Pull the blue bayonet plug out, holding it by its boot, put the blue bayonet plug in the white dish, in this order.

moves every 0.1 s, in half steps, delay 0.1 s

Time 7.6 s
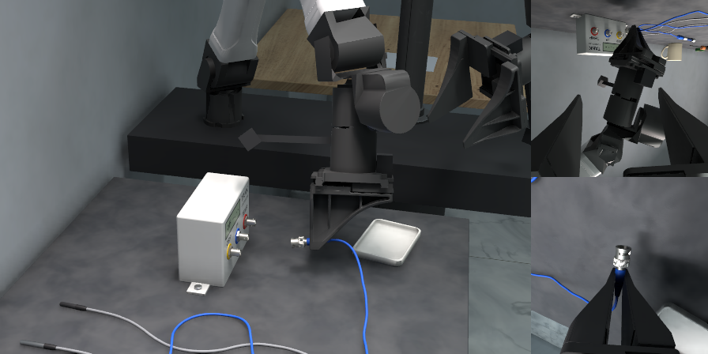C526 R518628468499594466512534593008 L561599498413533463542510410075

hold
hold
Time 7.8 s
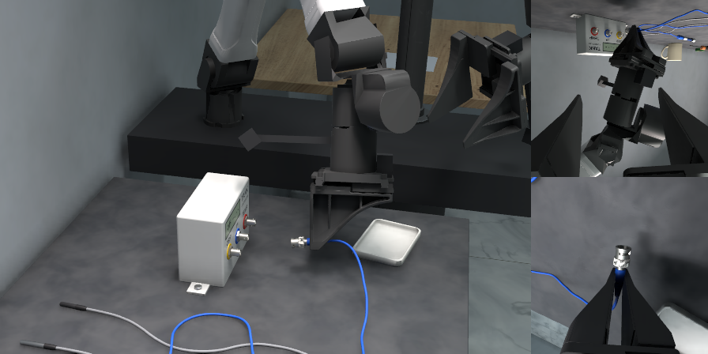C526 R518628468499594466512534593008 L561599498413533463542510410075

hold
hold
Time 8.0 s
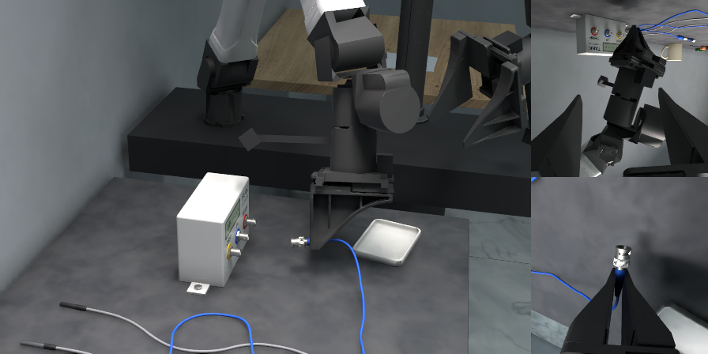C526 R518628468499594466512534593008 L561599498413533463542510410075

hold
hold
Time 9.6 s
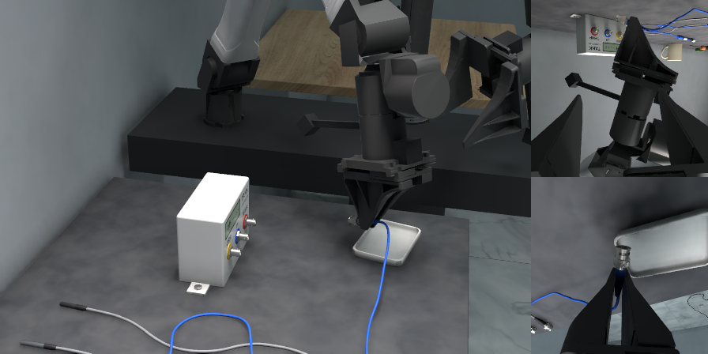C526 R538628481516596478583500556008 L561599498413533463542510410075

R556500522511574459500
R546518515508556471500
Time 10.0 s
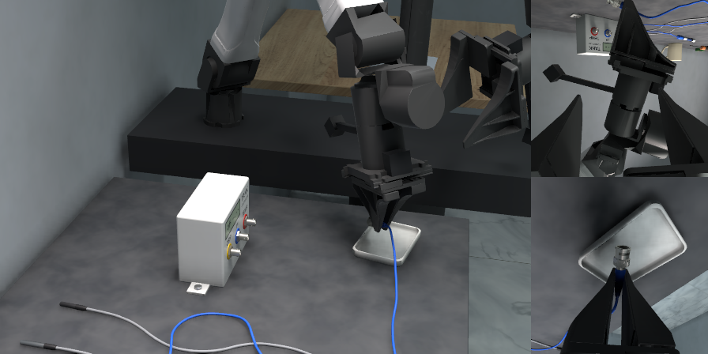C526 R542632485520596479595487530008 L561599498413533463542510410075

R523552509
R518546505
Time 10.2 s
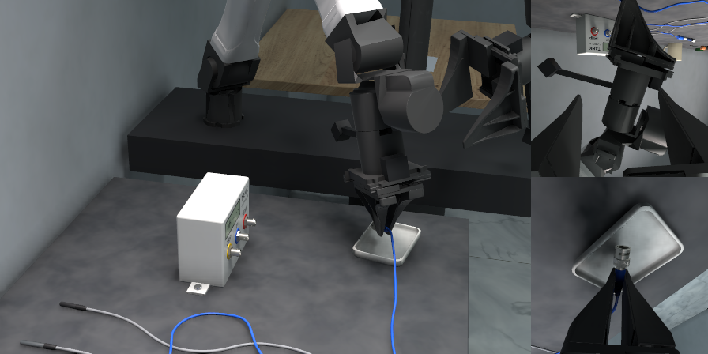C526 R543634486521595478595485527008 L561599498413533463542510410075

hold
hold
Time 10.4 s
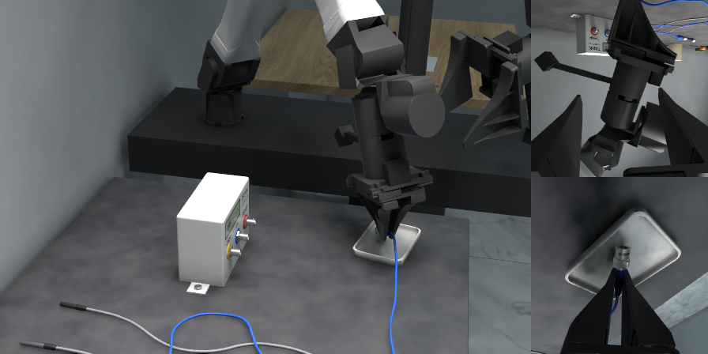C526 R544635486521595478595485526008 L561599498413533463542510410075

hold
hold
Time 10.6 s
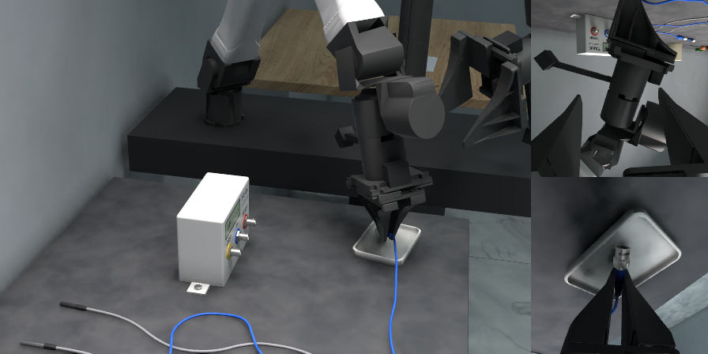C526 R544635486522595478595484526008 L561599498413533463542510410075

hold
hold
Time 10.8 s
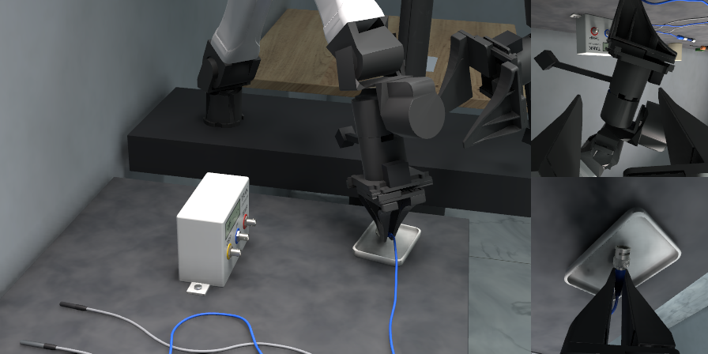C526 R544635486522595478595484526008 L561599498413533463542510410075

hold
hold
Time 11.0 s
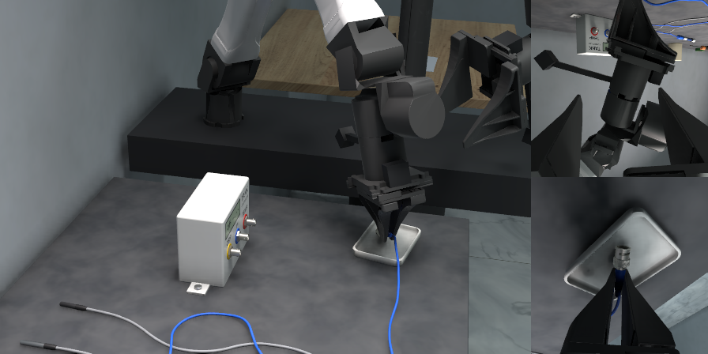C526 R544635486522595477595484526008 L561599498413533463542510410075

hold
hold
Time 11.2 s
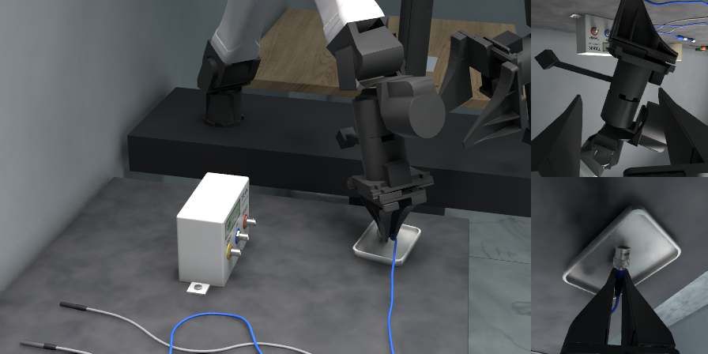C526 R545635486522595477595484526008 L561599498413533463542510410075

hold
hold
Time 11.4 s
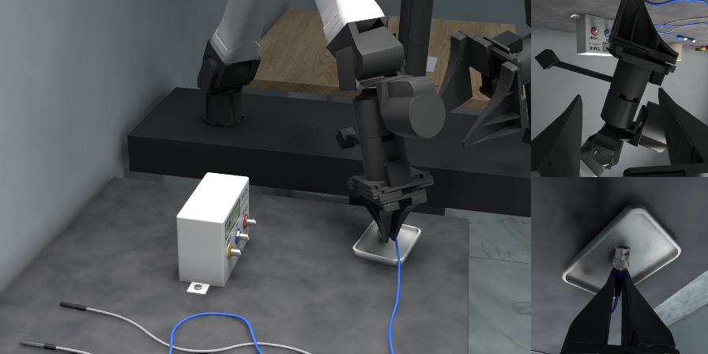C526 R545635486522595477595484526008 L561599498413533463542510410075

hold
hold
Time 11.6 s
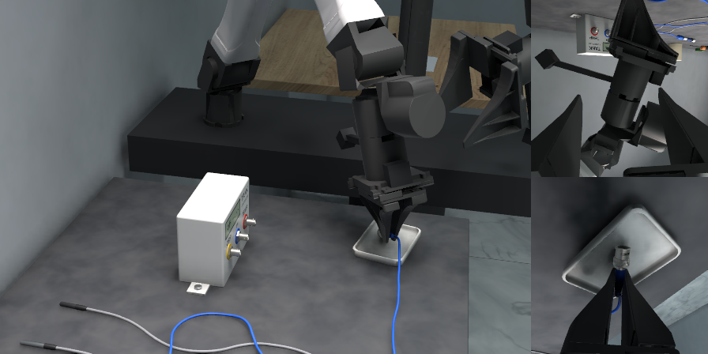C526 R545635486522595477595484526008 L561599498413533463542510410075

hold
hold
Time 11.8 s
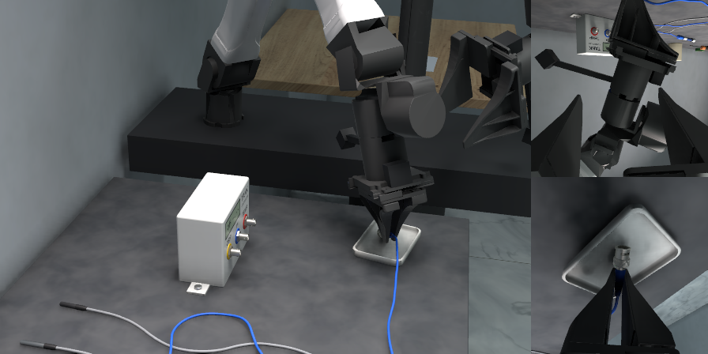C526 R545635486522595477595484526008 L561599498413533463542510410075

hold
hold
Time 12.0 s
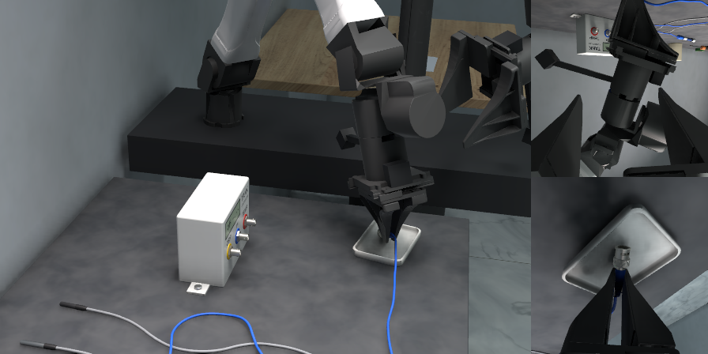C526 R545635486522595477595484526008 L561599498413533463542510410075

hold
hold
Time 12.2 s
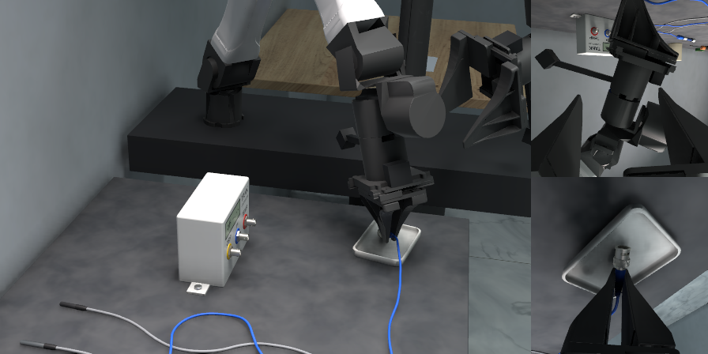C526 R545635486522595477595484526008 L561599498413533463542510410075

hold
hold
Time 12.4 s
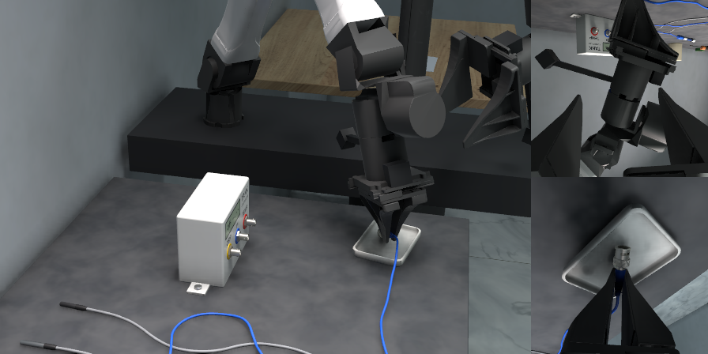C526 R545635486522595476595484526008 L561599498413533463542510410075

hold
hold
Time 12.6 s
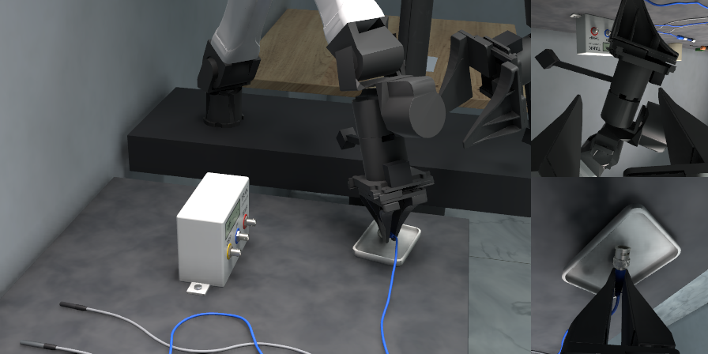C526 R545635486522595476595484526008 L561599498413533463542510410075

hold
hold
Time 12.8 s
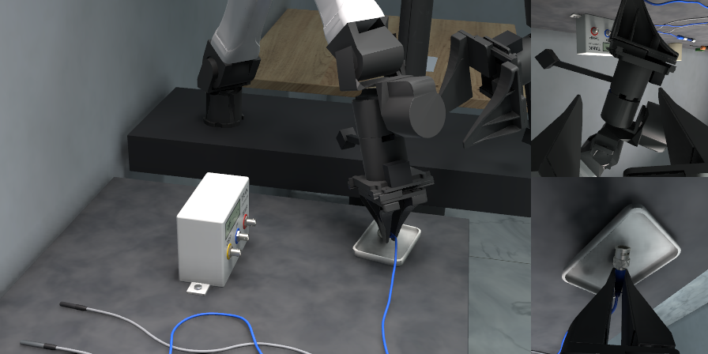C526 R545635486522595476595484526008 L561599498413533463542510410075

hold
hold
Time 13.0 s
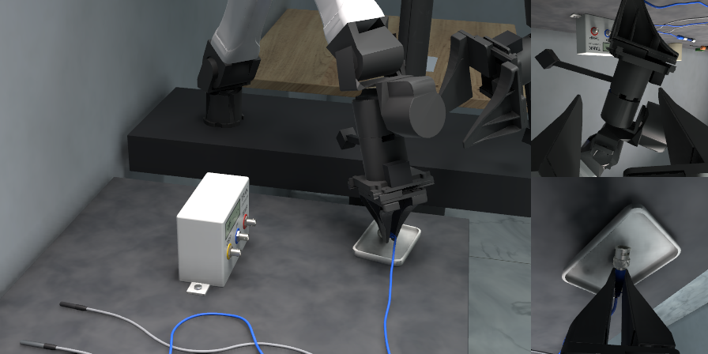C526 R545635486522595476595484526008 L561599498413533463542510410075

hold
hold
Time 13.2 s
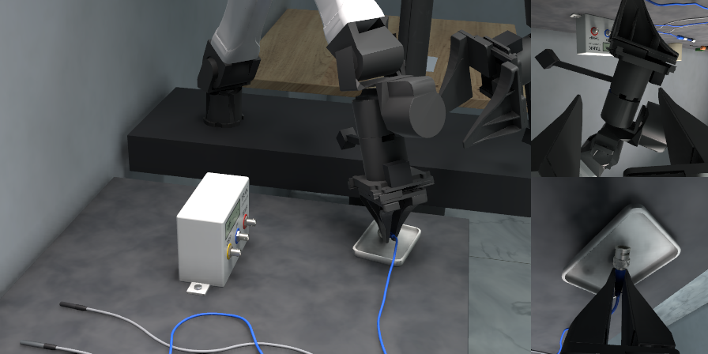C526 R545635486522595476595484526008 L561599498413533463542510410075

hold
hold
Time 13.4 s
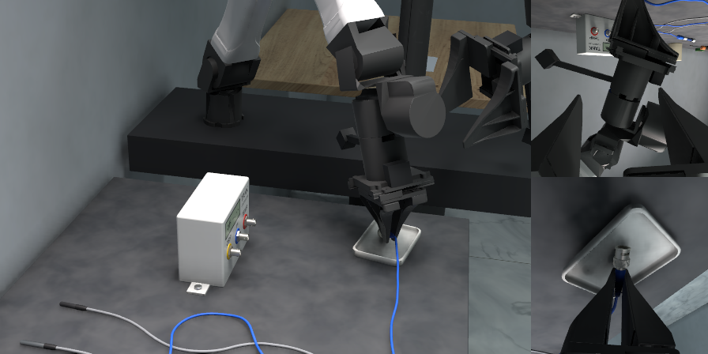C526 R545635486522595476595484526008 L561599498413533463542510410075

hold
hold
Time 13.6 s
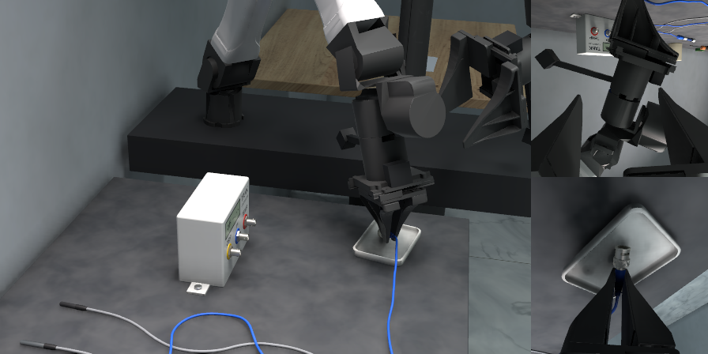C526 R545635486522595476595484526008 L561599498413533463542510410075

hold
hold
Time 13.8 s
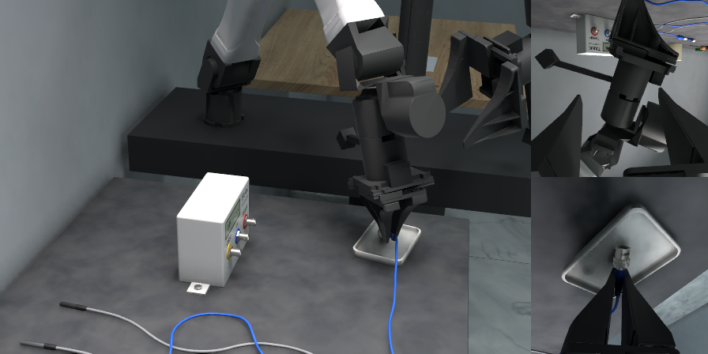C526 R545635486522595476595484526008 L561599498413533463542510410075

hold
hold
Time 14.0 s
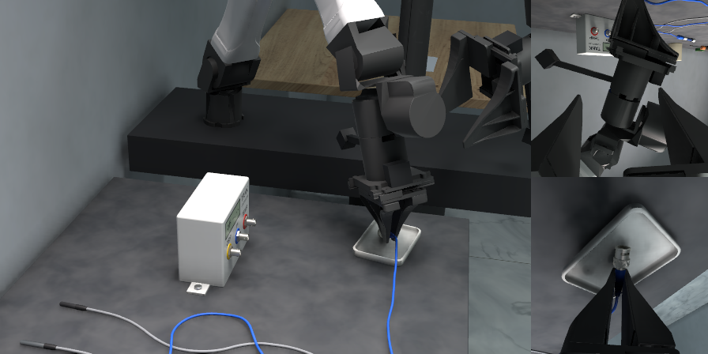C526 R545635486522595476595484526008 L561599498413533463542510410075

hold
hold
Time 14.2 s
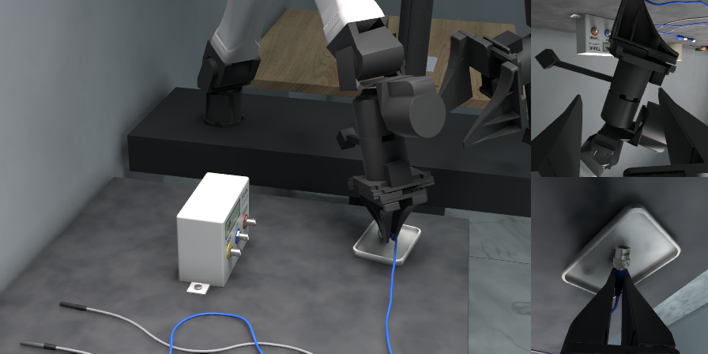C526 R545635486522595476595484526008 L561599498413533463542510410075

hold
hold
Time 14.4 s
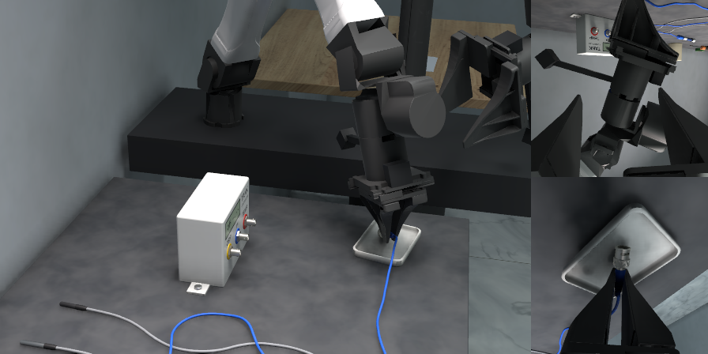C526 R545635486522595476595484526008 L561599498413533463542510410075

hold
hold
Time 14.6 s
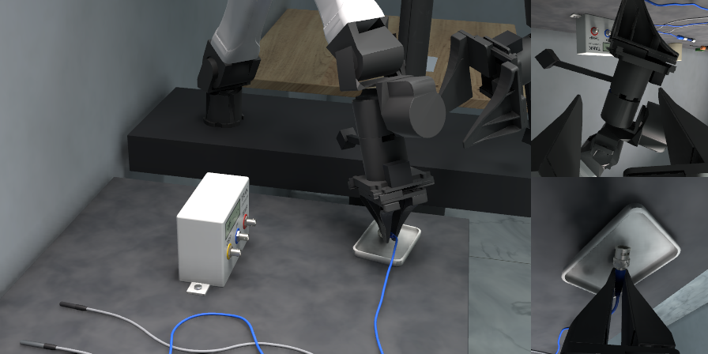C526 R545635485522595476595484526008 L561599498413533463542510410075

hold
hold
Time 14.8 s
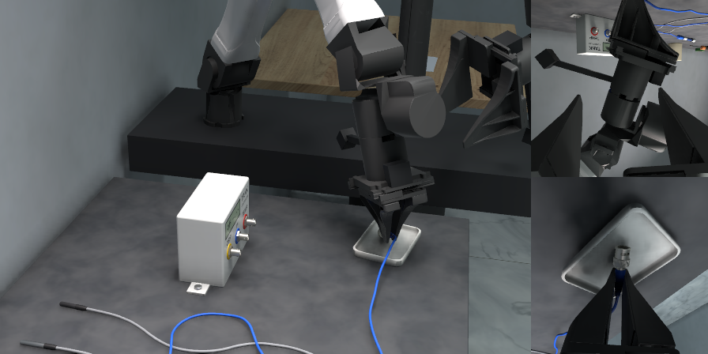C526 R545635485522595476595484526008 L561599498413533463542510410075

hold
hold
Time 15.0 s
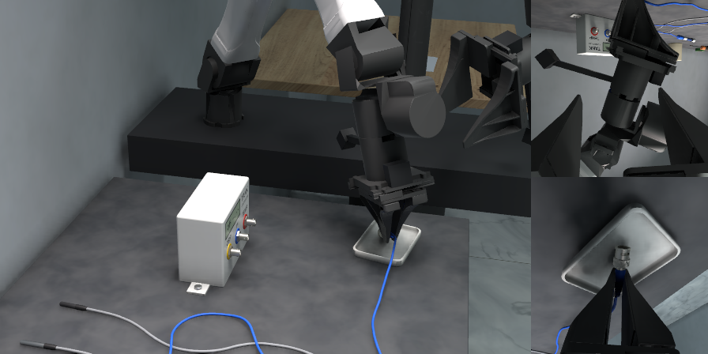C526 R545635485522595476595484526008 L561599498413533463542510410075

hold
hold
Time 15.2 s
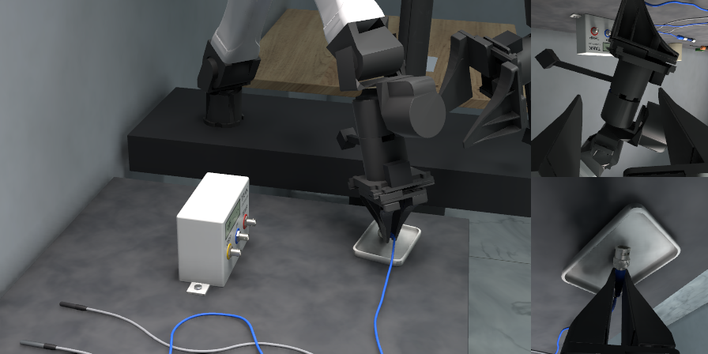C526 R545635485523595476595484526008 L561599498413533463542510410075

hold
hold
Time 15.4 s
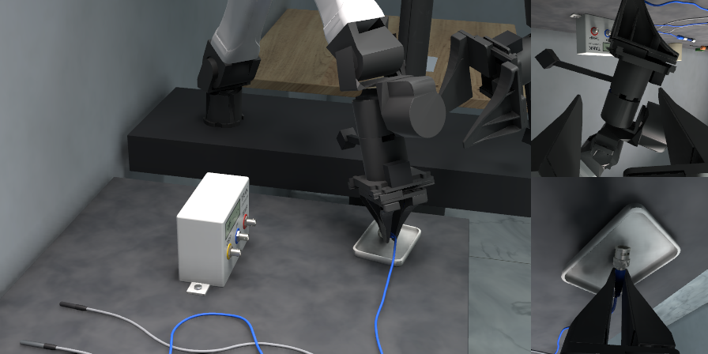C526 R545635485523595476595484526008 L561599498413533463542510410075

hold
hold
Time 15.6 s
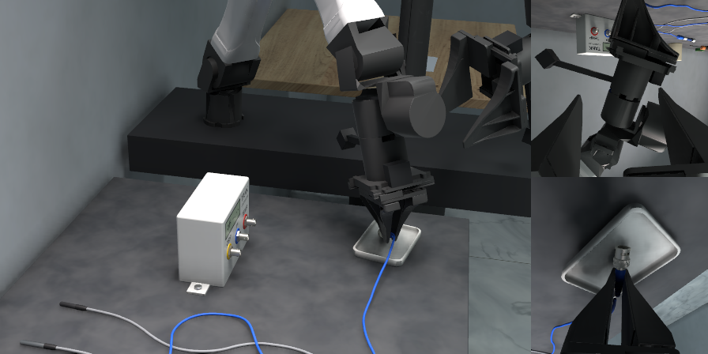C526 R545635485523595476595484526008 L561599498413533463542510410075

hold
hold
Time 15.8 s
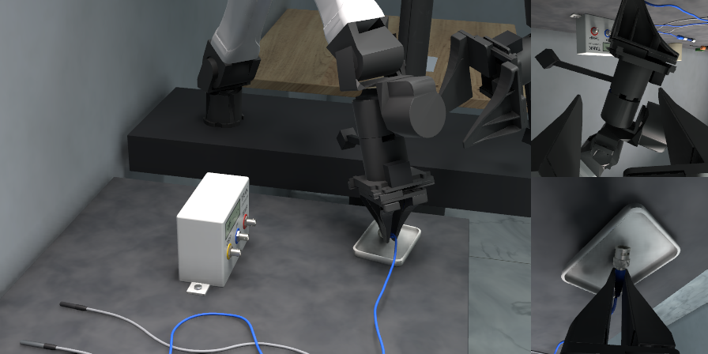C526 R545635485523595476595484526008 L561599498413533463542510410075

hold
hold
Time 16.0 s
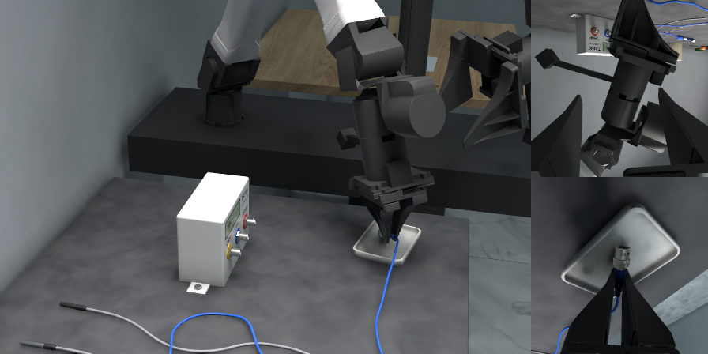C526 R545635485523595476595484526008 L561599498413533463542510410075

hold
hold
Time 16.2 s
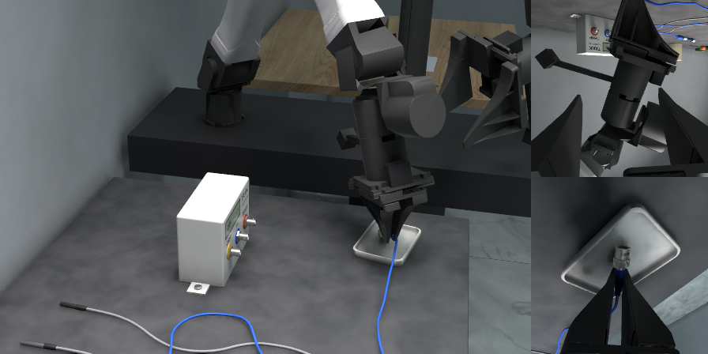C526 R545635485523594476595484526008 L561599498413533463542510410075

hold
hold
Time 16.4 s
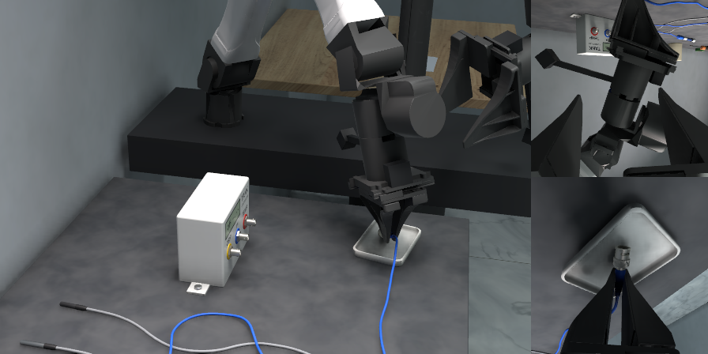C526 R545635485523594476595484526008 L561599498413533463542510410075

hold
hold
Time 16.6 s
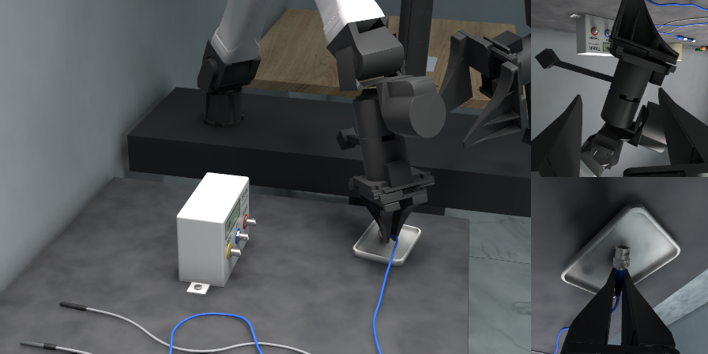C526 R545635485523594476595484526008 L561599498413533463542510410075

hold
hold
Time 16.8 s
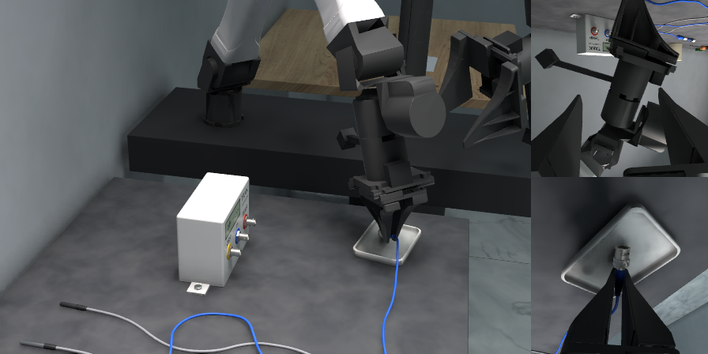C526 R545635485523594476595484526008 L561599498413533463542510410075

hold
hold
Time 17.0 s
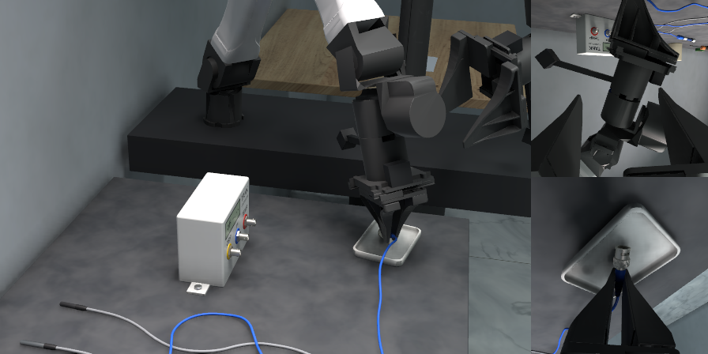C526 R545635485523594476595484526008 L561599498413533463542510410075

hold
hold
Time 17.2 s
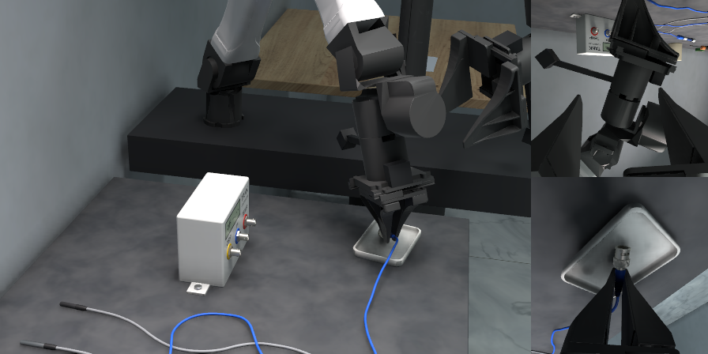C526 R545635485523594476595484526008 L561599498413533463542510410075

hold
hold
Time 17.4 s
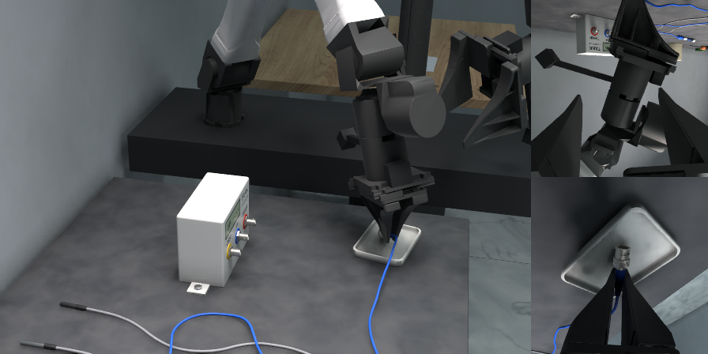C526 R545635485523594476595484526008 L561599498413533463542510410075

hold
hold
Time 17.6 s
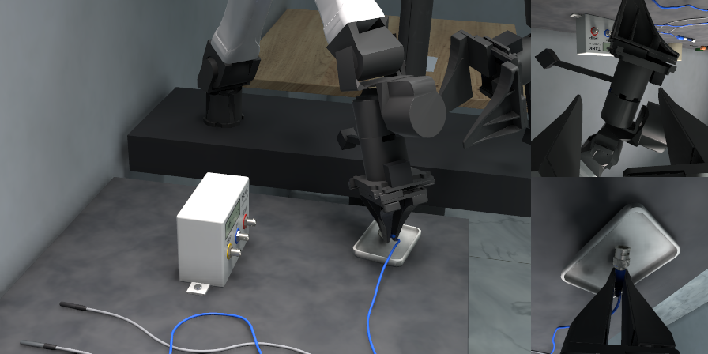C526 R545635485523594476595484526008 L561599498413533463542510410075

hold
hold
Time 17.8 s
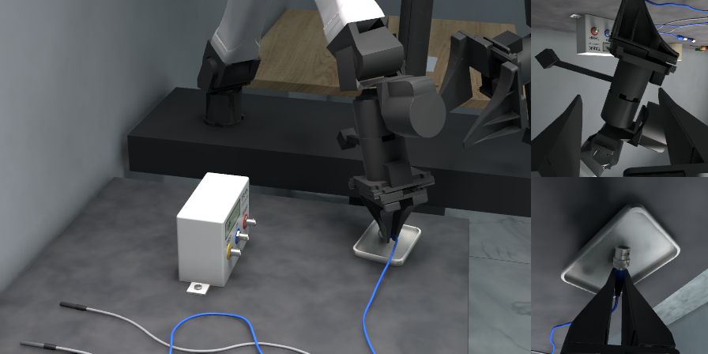C526 R545635485523594476595484526008 L561599498413533463542510410075

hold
R500526507503502502516
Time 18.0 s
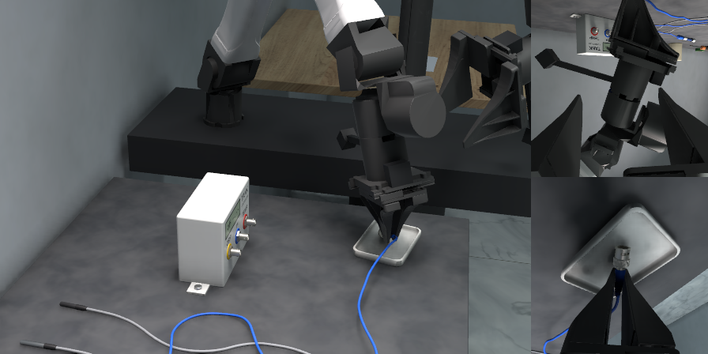C526 R545635485523594476595484526008 L561599498413533463542510410075

hold
hold
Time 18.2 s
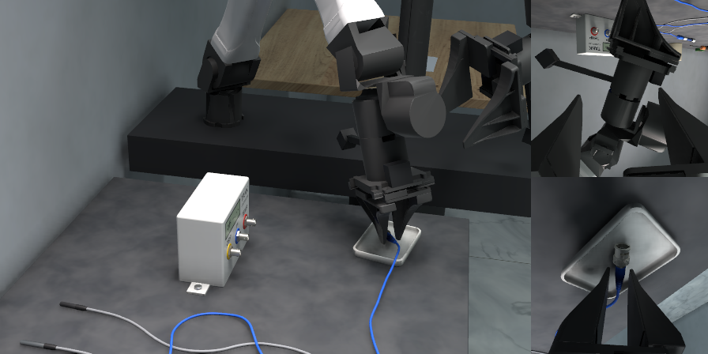C526 R545635485523595476595484526024 L561599498413533463542510410075

hold
R500520507
R492494509501500503500
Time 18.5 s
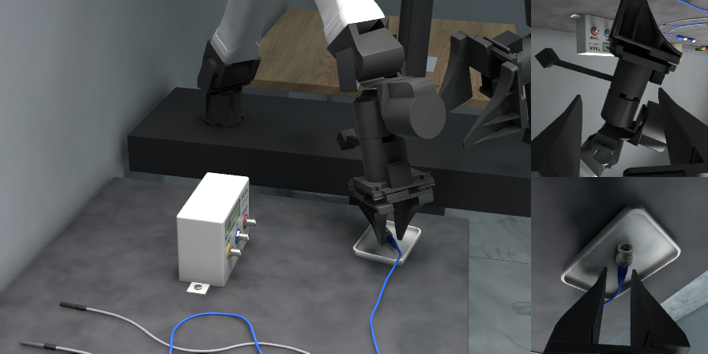C526 R545636486523595476595484526024 L561599498413533463542510410075

R482462512501498503500
R482432509497498501500
R480404508495496497500
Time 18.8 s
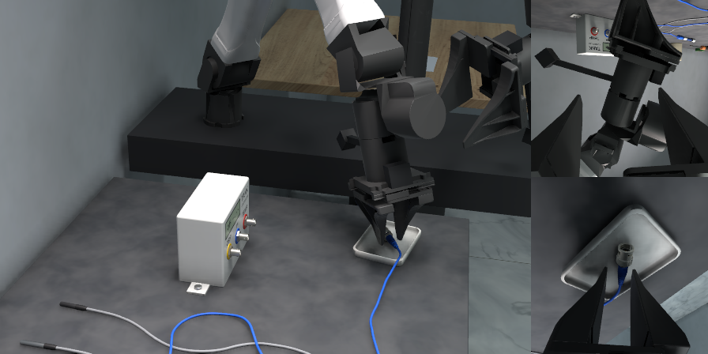C526 R544635486522595477595484525024 L561599498413533463542510410075

R474378509
R465368512
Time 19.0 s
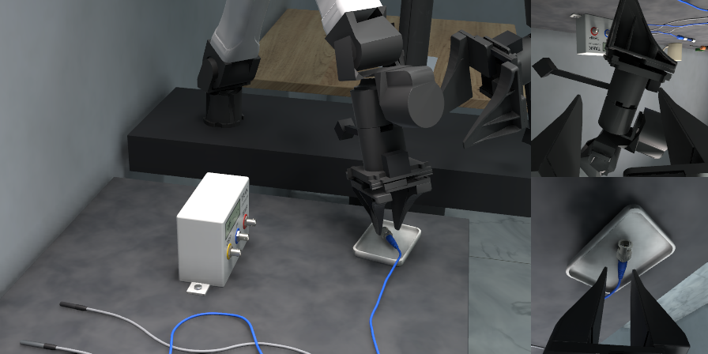C526 R543628487523594476595484526024 L561599498413533463542510410075

R456372518
R454380521
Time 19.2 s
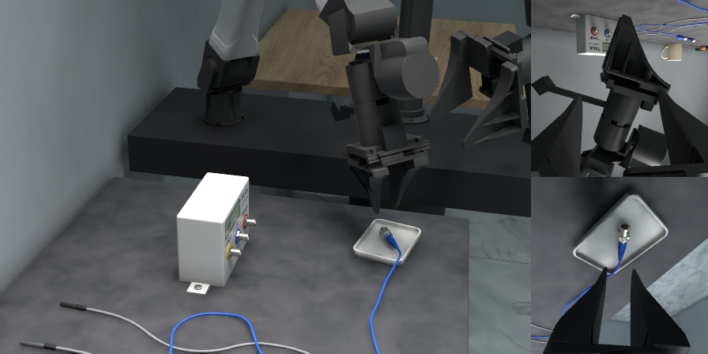C526 R541620487524593473595483526024 L561599498413533463542510410075

R459400525
R468422524
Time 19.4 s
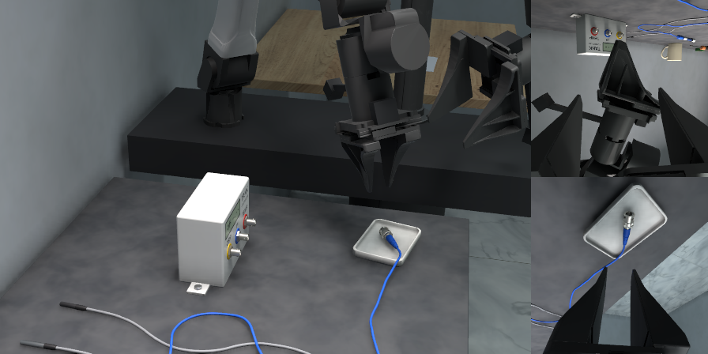C526 R538613487524593473595483526024 L561599498413533463542510410075

R478446521
hold
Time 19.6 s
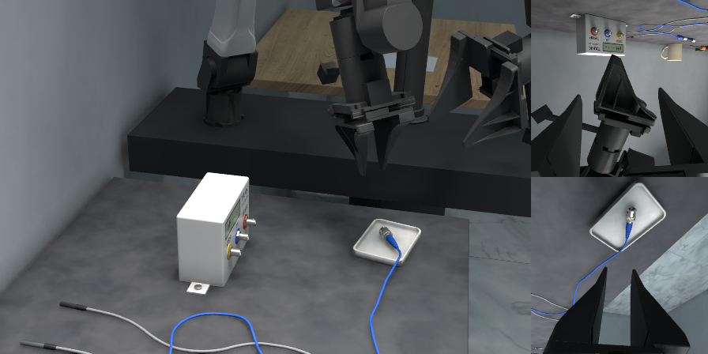C526 R536610489523594474595484526024 L561599498413533463542510410075

hold
R494472505
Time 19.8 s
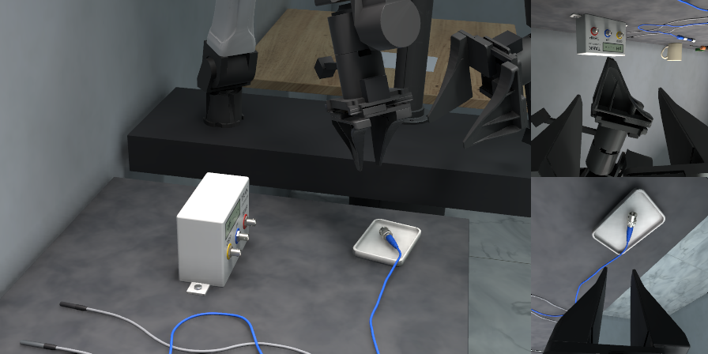C526 R535610490522594476595484527024 L561599498413533463542510410075

hold
hold
